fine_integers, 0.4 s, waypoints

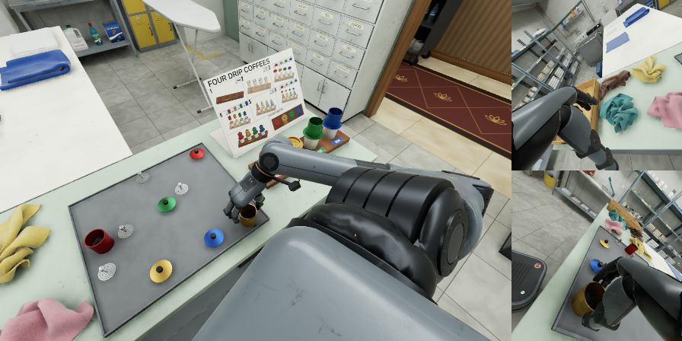R 326 -309 57, 1 0 -100, 39 92 0, 59, tips 16 9 124, 27 85 125, 6 84 125, -13 40 67. L 429 465 364, 0 0 -100, -98 -19 0, 96, tips 17 13 122, 29 -106 123, 6 -107 125, -18 -107 121. Base. Head -52 50. Camera 97 -60 659, 39 -50 -77, -79 -62 0
32564,-30853,5664,6202,30743,-5,5873,1638,923,12371,2701,8478,12484,560,8415,12466,-1311,4032,6670,42917,46545,36387,24148,-20014,-11,9600,1695,1268,12195,2906,-10599,12349,560,-10691,12459,-1799,-10700,12100,0,0,0,-9058,8807

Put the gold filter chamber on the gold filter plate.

32560,-30860,5036,6196,30735,-17,5349,1690,1308,12371,2695,8214,12484,560,8236,12464,-1317,4031,6681,42931,46558,36375,24145,-20012,-12,9600,1695,1268,12195,2906,-10599,12348,560,-10691,12459,-1799,-10700,12100,0,-5,0,-9052,8806
